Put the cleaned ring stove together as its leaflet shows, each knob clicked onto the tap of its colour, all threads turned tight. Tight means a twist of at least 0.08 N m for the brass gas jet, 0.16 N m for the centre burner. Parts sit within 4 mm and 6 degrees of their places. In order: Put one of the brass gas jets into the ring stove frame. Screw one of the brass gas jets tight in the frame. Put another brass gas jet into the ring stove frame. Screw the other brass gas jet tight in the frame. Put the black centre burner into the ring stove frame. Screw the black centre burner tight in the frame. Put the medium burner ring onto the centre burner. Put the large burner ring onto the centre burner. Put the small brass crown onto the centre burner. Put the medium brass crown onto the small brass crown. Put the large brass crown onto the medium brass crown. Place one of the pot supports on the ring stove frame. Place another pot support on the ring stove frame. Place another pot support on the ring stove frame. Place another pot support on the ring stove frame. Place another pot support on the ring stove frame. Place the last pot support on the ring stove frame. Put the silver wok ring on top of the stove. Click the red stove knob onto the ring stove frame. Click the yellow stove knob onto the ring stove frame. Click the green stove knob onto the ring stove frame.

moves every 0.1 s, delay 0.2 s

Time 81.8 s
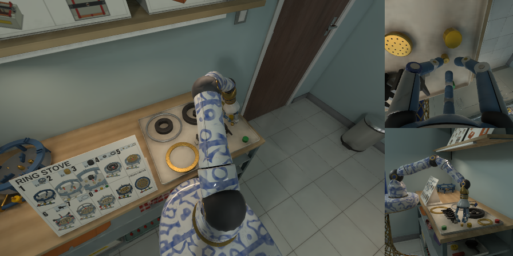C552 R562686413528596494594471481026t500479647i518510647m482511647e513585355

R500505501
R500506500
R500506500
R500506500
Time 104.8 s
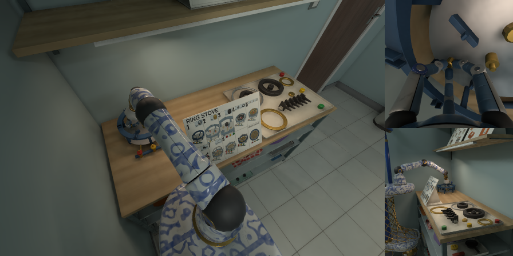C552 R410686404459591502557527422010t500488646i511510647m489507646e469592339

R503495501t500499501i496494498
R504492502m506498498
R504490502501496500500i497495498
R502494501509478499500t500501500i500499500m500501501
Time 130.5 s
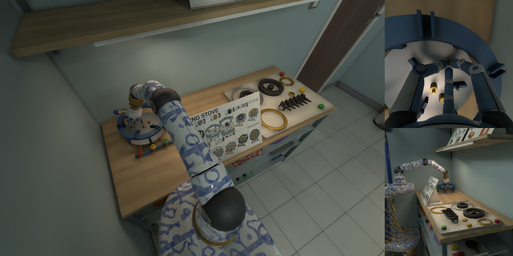C552 R411682404460591502480489597008t500488647i510505647m490506646e482589346

R500500499524445499500
R500499499524445499500
R500499500524446500500
R500500500523445500500
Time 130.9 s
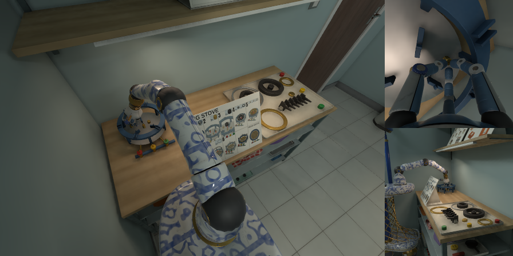C552 R411682404460591502419463546008t500488647i510505647m490506646e487590349

R500500500524445499500
R500500500524445499500
R499499499524445500500
R500500500524446500500
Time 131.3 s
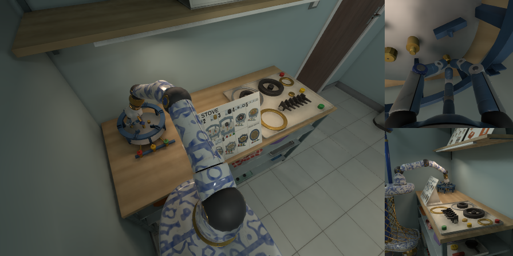C552 R411682404459591502415463463008t500488647i510505647m490506646e490593351

R500500500524446500500
R500499500524446499500
R500500499524445499500
R499500499524445500500
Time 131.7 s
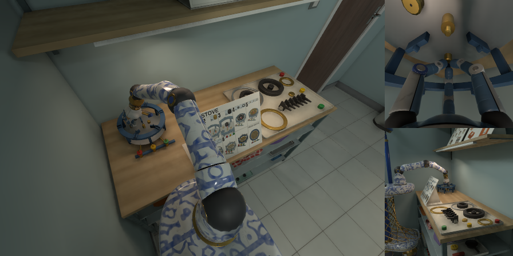C552 R411682404459591501469488406008t500488647i510505647m490506646e494595353

R500499500519457500500
R500500500510478500500
hold
hold
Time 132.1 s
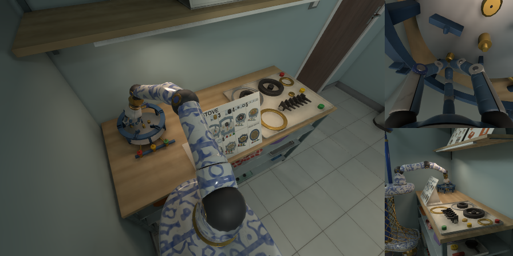C552 R411682404460592501535517408008t500488647i510505647m490506646e496598354

hold
R500501500
R498506500
R497509500
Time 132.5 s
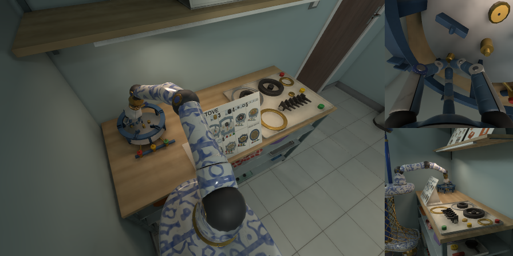C552 R411683404459591501536518409008t500488647i510505647m490506646e496598355

R497509500
R497507500495511500500
R497505500487530501500i502501501
R497502499480545501500i503501502
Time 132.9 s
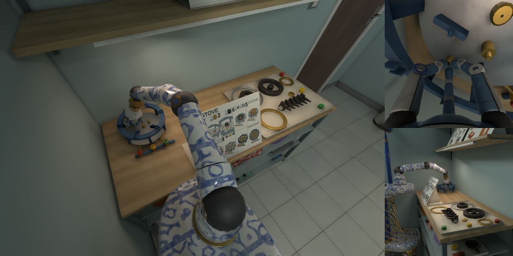C552 R410685405460591501531515406006t500488647i508505645m490506646e494600355

R498502499477550501500i503501503
R498502500477552500500i503502503
R498503500477552500500
R499503500477552500500i502503502
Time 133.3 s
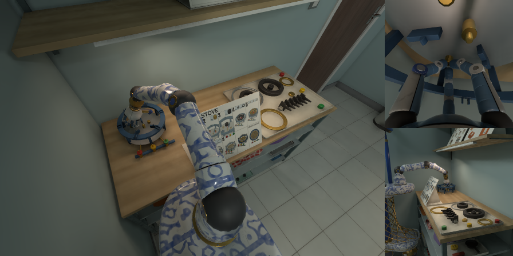C552 R410685405459591501465486407007t500488647i510505646m490506646e492597353

R499503499477551501500i502503502
R499503499477551501500
R499503499477552500500t500498501
R499503499477552500500i499499499
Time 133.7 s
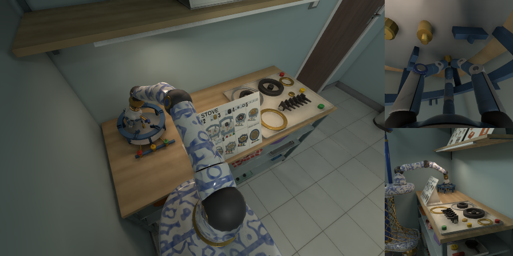C552 R410685405459591502415463462008t500490646i512507648m490506646e489595351

R499502499477552500500t500497501
R499502499477552501500
R499501499477551501500i499499499
R499502499477552501500
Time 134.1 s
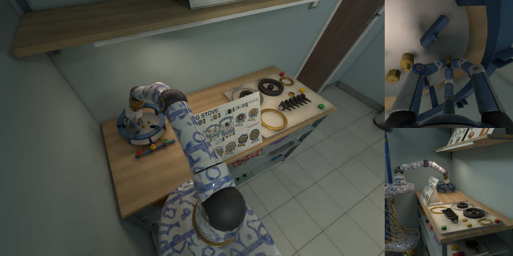C552 R410685405459591502417462540010t500486647i511507647m490507646e485593349

R499503499477552500500t500502500
R499503499477551500500t500503499m498497501
R499502499477551501500m497496502
R499503499477552501500t500504498m496496502
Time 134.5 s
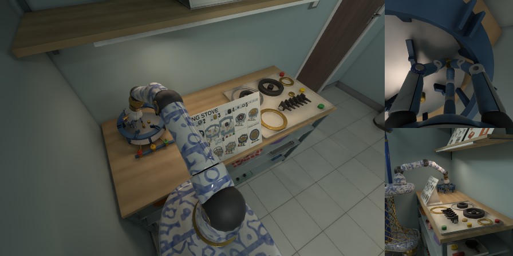C552 R410685405460591502469485594010t500485648i510506647m493509645e481592347

R499503500477552501500m496495501
R499502500477551501500m498495500
R499502500477552500500t500503499m500495499
R500502500477552500500
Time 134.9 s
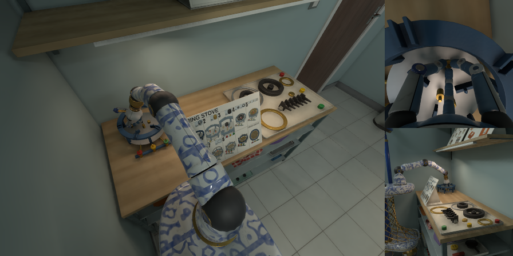C552 R410686405459591501540517590010t500488646i511505646m487506648e478592345

R499503500478552500500t500502500i499503501m503497499
R500504500478552500500t500499500i499504501m504498498
R500504499477552501500i499505502
R499504499477552501500t500498501i500507502m506498497
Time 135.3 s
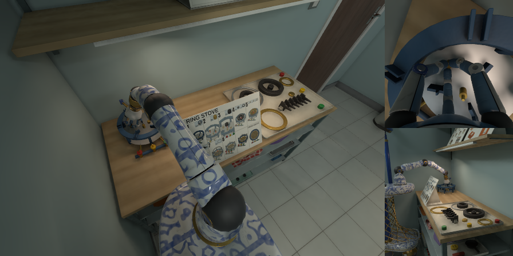C552 R410686405459591502587538531008t500490646i510502645m485505649e474592342

R499503499477551500500m507497497
R499503499477551500500m508497496
R499502500477552501500i498508502m508496496
R500501501482541501500m507495496
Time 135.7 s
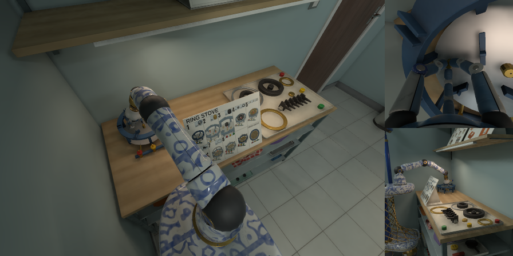C552 R410686404459591501581537454012t500488647i512507647m487508648e471593340

R500502501491521500500i497502500m507495496
Ri497499499m506495496
Ri497498498m506495496
Ri497497498
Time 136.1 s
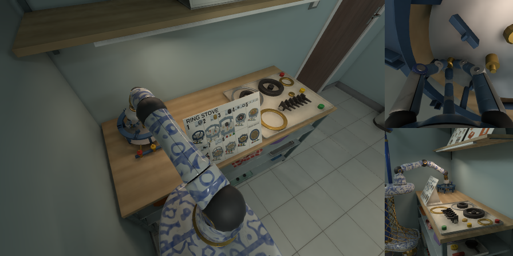C552 R410686404459591501557527422011t500488647i511512649m489507646e470593340

Ri497496498
R501502501i497496498m506497498
R502500501i497495498
R503496501t500500499i497494497m505499499
R504493502t500500499i497494497
R504489502i498495498m505500499
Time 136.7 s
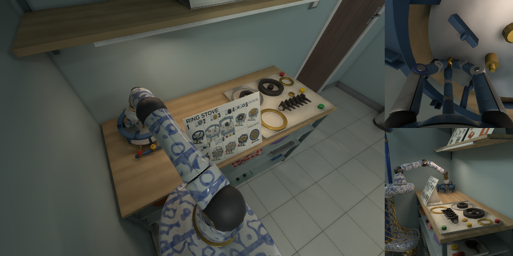C552 R410686404459591501557527422009t500488647i510509647m490504646e470592339

R503491500505489499500m501500500
R501495500514468499500i501501501m497502502
R500499500521452499500i502502501m496502501
R501500500523446499500
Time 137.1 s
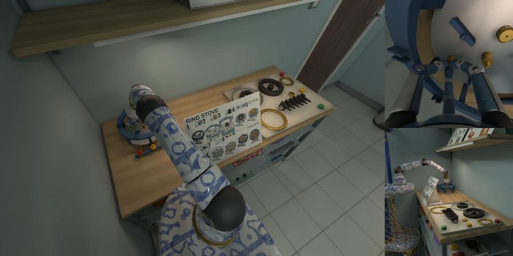C552 R411682404460592502565530430004t500488646i509504645m493504645e471589339

R500500499523446499500t500500501
R500499500523446500500
R500500500524446500500
R500500500523446500500
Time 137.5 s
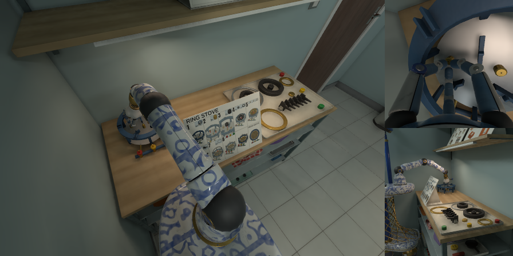C552 R411682404460592502591540507008t500488646i511506646m490506646e475589341

R500500499523446499500
R500499500523446499500
R500499500524446499500
R500500500524445500500
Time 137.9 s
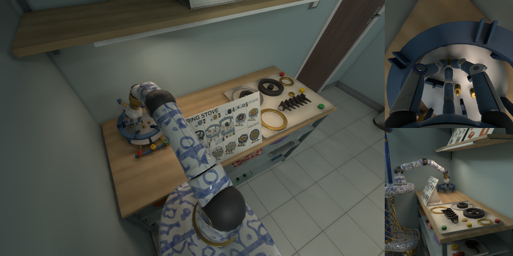C552 R411682404460592502557524579008t500488647i511506646m490506646e478588344

R500500499523446500500
R500500500523446499500
R500500500518457499500
R500500500509478500500
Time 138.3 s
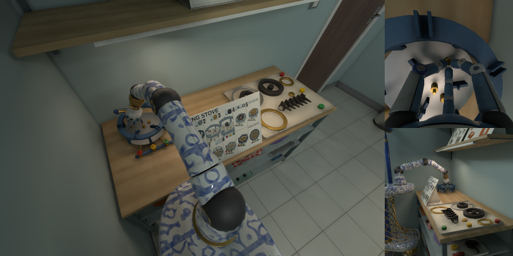C552 R411682404459591502484491598008t500488647i511506646m490506646e482589346

R500500500503494500500
hold
hold
R499502499
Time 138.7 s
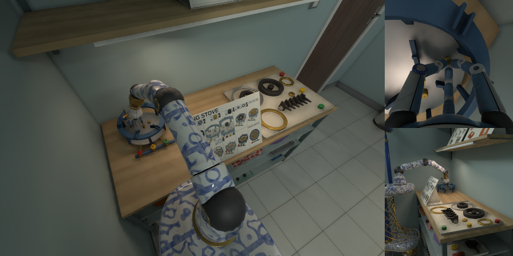C552 R411682405460591502456479587008t500488647i511506646m490506646e483589347

R498506499
R497509499
R497509500
R497507500495510500500
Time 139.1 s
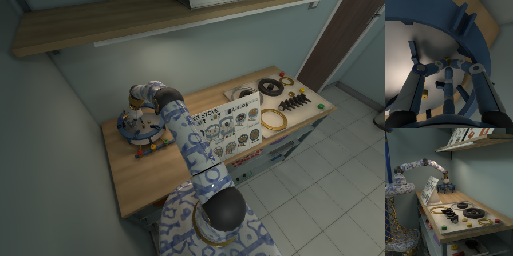C552 R411684404460592502456479588008t500488647i511506646m490506646e482591347

R498505499487529501500m499501501
R498504499481543501500m498501502
R499503499478549501500
R498503499478550501500t500501499m497500503
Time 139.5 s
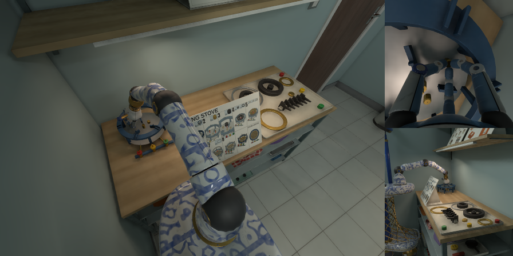C552 R410685405459591502481489597008t500487647i511506646m492506645e480592346

R499503499478549500500m496498503
R499502500478549500500
R499502500479549501500
R499502500479550501500m501497499
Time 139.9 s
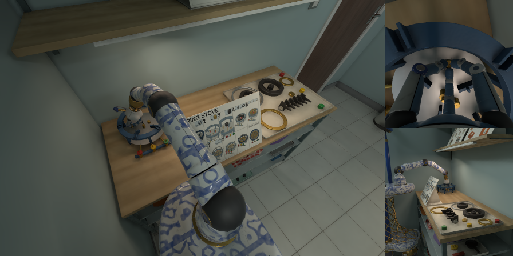C552 R410686404460591501547520586010t500489646i511506646m488508648e477592344

R500502500479550501500i498503501
R499503500478549500500m503497498
R500503499478549500500t500499501i498505502
R499504499478550500500i499506502m505496497
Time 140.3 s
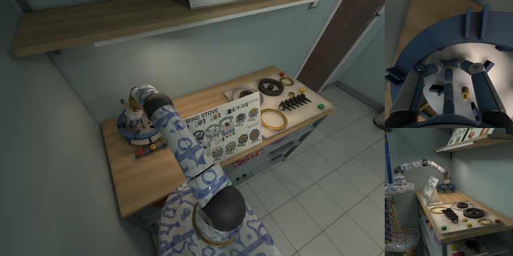C552 R410686405459591502588539526010t500489646i511503645m486507649e474592342

R499504499478550501500m505496496
R499503499478549501500i499508502m506496496
R499501500479549501500i497505500m506495496
R499501500483539500500m506495497
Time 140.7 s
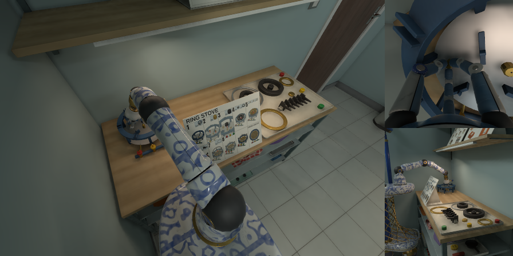C552 R410686404459591501580536452012t500488647i512507648m487508648e471593340

R500501501491521500500i497500499m506494497
R500502501
Ri496497498
Rm505498498
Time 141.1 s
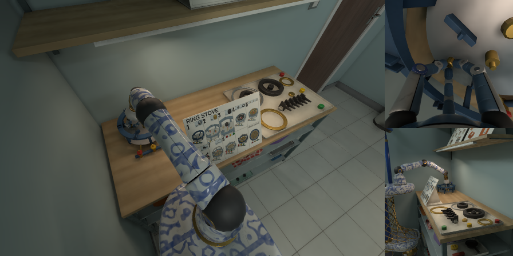C552 R410686404459591502550524417011t500488647i512511648m489505646e469593339

R500500500i496496498
Ri496495497
Rt500501500m505500499
R500501501t500501499i495495497
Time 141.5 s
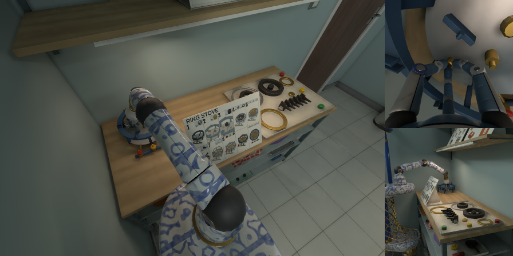C552 R410686404459591501550524417009t500488647i512510648m490503646e469592339

Ri495495497m504501499
R500500500i495494497m504502499
hold
Ri495494496m504503499
Ri494494496
Rt500495500i498496496m499506499
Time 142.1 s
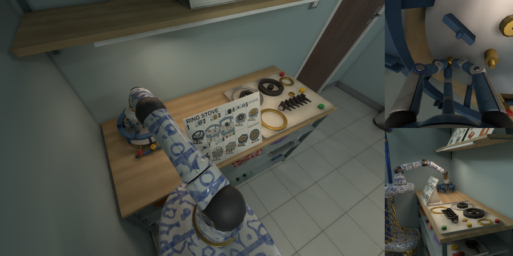C552 R410686404459591502550524417008t500488646i512508647m490503646e469592339

R500502501t500493501i500498497m497508500
R500502502t500493500i501498497m496508500
Rt500497500m495507501
R500500500i502500500m495505502
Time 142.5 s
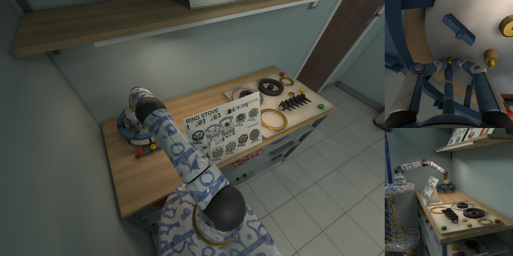C552 R410686404459591502550524417012t500483646i512506645m489507644e469593339

R502496500m497501501
R503492500500500499500i502502502m499497501
R502490500500500496500i502503502
R501490500502494495500
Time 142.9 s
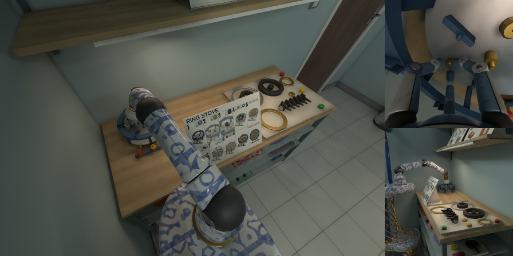C552 R410685404459591502550524417019t500481646i513506644m485512646e470592339

R500494500509475496500i501502501
R501498500516457498500
R500500500519449499500
R500500499519449499500
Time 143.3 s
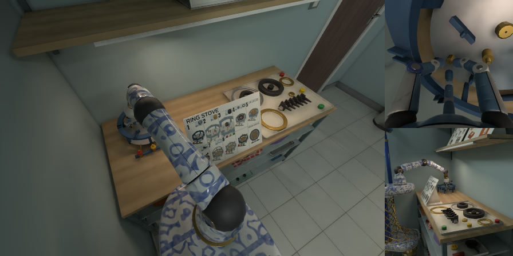C552 R411682405464593501569527433020t500481646i515509646m485509647e470591339

R500500500519448499500
R500500500519448500500
R500500500520447500500
R501500500520448500500
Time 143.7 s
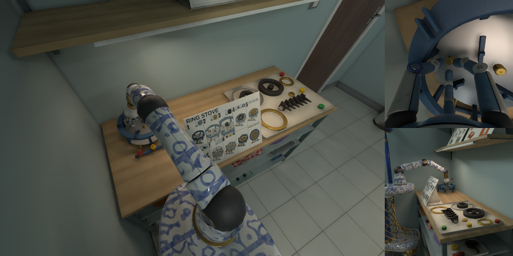C552 R411682404465594501594535506020t500481646i515509646m485509647e472591340

R500499499519448499500
R500499500517454499500
R499500500510472500500
R500500500
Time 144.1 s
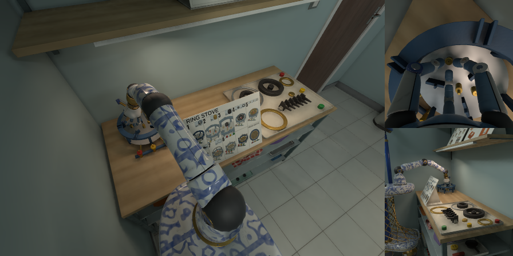C552 R411682404465594501562522575020t500481646i515509646m485509647e475590342

hold
hold
R499505500501496499500
R498511500503492498500
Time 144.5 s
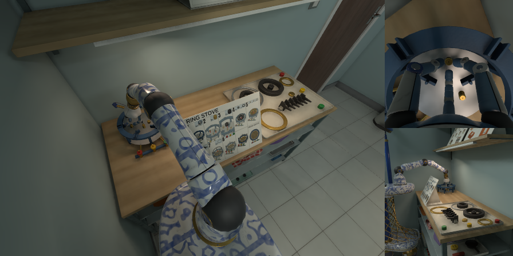C552 R411682404465593501550518585020t500481646i515509646m485509647e476591343

R498513500504489498500
R498510500504490498500
R499506500502494498500
hold
